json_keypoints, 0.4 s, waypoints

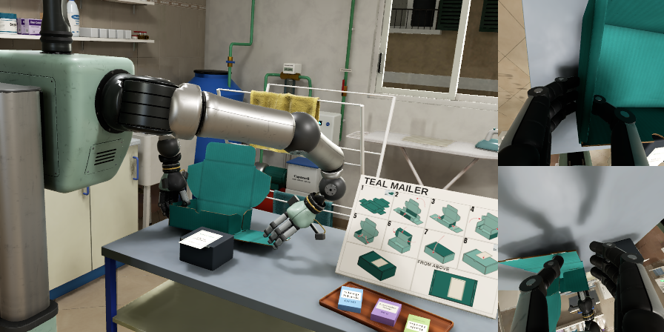R 560 -319 70, -16 63 -76, -97 2 22, 41, tips 0 -38 151, 23 22 147, 0 22 147, -23 22 147. L 597 70 53, 0 -16 -99, 3 -99 16, 4, tips 0 11 143, 23 -10 146, 0 -10 145, -23 -11 145. Base. Camera -708 -869 639, 86 44 -25, 47 -88 5
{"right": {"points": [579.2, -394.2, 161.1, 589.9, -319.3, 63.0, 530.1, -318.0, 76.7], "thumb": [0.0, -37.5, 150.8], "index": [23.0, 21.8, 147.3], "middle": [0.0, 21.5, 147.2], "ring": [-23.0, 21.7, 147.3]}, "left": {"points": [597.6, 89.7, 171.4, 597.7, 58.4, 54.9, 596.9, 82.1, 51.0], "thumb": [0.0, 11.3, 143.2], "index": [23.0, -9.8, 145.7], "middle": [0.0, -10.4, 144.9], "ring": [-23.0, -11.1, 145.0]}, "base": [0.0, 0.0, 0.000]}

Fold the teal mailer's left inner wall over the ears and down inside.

{"right": {"points": [571.0, -420.3, 153.4, 566.3, -351.8, 52.2, 521.3, -350.8, 65.9], "thumb": [0.0, -23.9, 145.8], "index": [23.0, 21.6, 147.5], "middle": [0.0, 21.7, 147.7], "ring": [-23.0, 21.8, 147.7]}, "left": {"points": [611.4, 90.4, 178.5, 603.1, 60.7, 62.1, 602.2, 80.4, 58.8], "thumb": [0.0, -9.3, 131.8], "index": [23.0, 0.8, 141.6], "middle": [0.0, -0.4, 140.9], "ring": [-23.0, -1.9, 141.3]}, "base": [0.0, 0.1, 0.000]}
